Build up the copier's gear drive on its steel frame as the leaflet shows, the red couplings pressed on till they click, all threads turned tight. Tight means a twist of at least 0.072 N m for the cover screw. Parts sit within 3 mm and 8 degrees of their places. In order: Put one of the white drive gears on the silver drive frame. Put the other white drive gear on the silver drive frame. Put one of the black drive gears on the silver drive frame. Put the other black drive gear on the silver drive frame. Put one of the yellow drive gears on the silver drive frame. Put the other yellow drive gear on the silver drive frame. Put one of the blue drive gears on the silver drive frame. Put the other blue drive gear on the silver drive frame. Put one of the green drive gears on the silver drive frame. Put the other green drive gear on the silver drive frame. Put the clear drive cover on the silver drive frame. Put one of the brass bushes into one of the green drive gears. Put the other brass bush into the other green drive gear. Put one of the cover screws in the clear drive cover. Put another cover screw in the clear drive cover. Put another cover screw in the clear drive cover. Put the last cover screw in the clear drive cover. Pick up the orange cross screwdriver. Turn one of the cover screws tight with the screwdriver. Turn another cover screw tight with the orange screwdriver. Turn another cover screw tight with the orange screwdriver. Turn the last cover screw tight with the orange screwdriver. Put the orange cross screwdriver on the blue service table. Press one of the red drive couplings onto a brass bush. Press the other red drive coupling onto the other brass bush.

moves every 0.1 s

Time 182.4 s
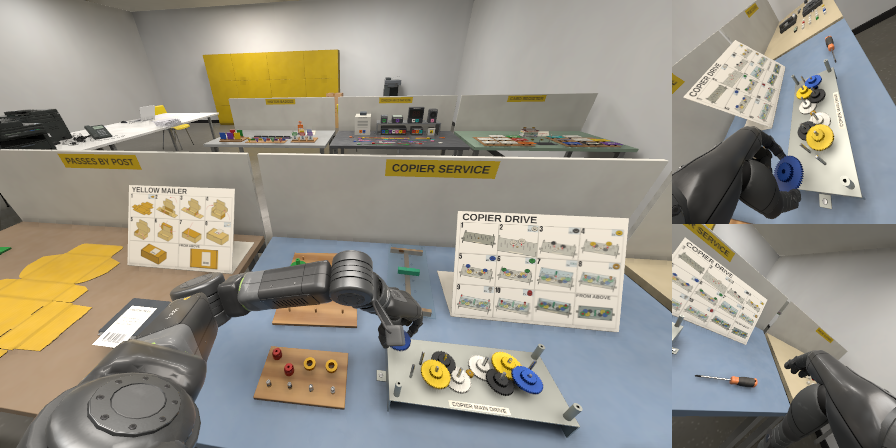C532 R636598243525591535552458574096t515488623i521606624m504606625r487607622l472604602e589590139 L528621331500600499407500463028t515483624i515425625m506455563r489457556l478458551e432597336 E538530

L537491492
L523497495
L509502498
L501504501
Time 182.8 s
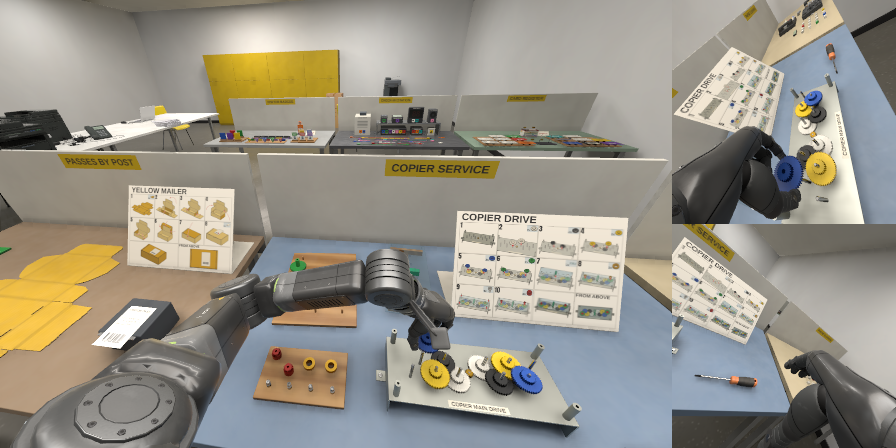C532 R636598243524591535552458574096t515488623i521606624m504606625r487607622l472604602e588590139 L539619328500600500407500463028t515483624i515425625m506455563r489457556l478458551e445599338 E538530

L499504501
hold
hold
hold
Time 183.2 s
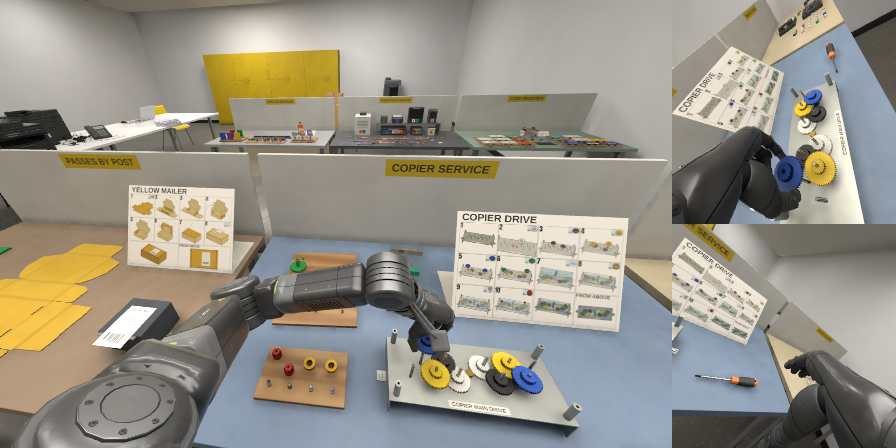C532 R636598243524591535552458574096t515488623i521606624m504606625r487607622l472604602e588590139 L539620328500600500407500463028t515483624i515425625m506455563r489457556l478458551e444600337 E538530

hold
hold
L497499501
hold
hold
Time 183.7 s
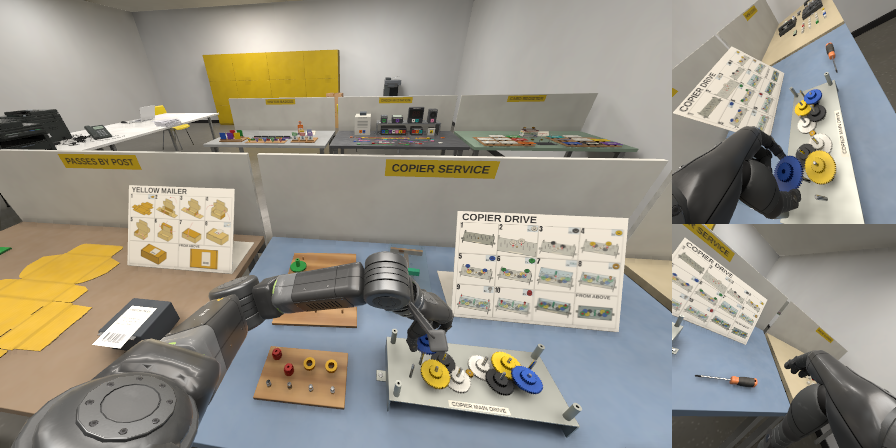C532 R636598243524591535552458574096t515488623i521606624m504606625r487607622l472604602e588590139 L538620328500600500407500463028t515483624i515425625m506455563r489457556l478458551e444600337 E538530

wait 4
L500500501
L500501500
L500502500
L499503500
L499504501501500500500
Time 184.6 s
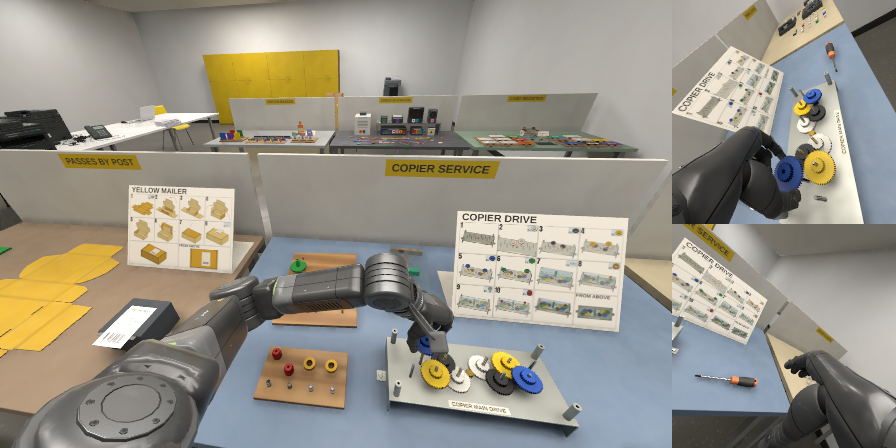C532 R636598243524591535552458574096t515488623i521606624m504606625r487607622l472604602e588590139 L538621328500600500407500463028t515483624i515425625m506455563r489457556l478458551e444600337 E538530

L499505501
L500503501500500500500
L500501501
hold
